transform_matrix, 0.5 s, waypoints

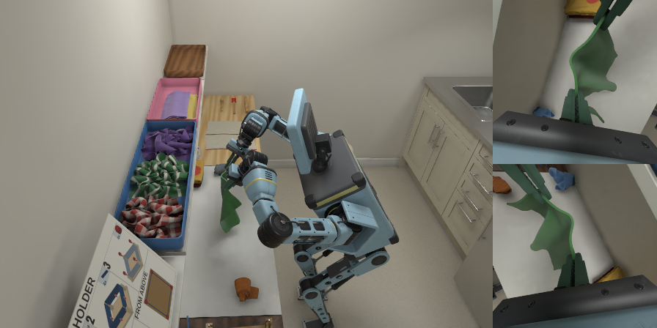R 530 -118 311, 55 35 -76, 84 -24 49, 3. L 531 15 312, 54 -20 -82, -84 -12 -53, 3. Base. Camera 532 1171 1348, -5 -78 -62, -100 5 2
right matrix: 0.017 0.837 0.548 0.530 0.906 -0.245 0.346 -0.118 0.423 0.490 -0.762 0.311; gripper: 0.003
left matrix: -0.012 -0.843 0.538 0.531 -0.972 -0.116 -0.203 0.015 0.233 -0.526 -0.818 0.312; gripper: 0.003
base: 0.000 0.000 0.000

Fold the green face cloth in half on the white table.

right matrix: 0.019 0.692 0.722 0.574 0.920 -0.295 0.258 -0.124 0.392 0.659 -0.642 0.295; gripper: 0.004
left matrix: -0.018 -0.702 0.712 0.573 -0.982 -0.123 -0.146 0.017 0.190 -0.702 -0.687 0.293; gripper: 0.005
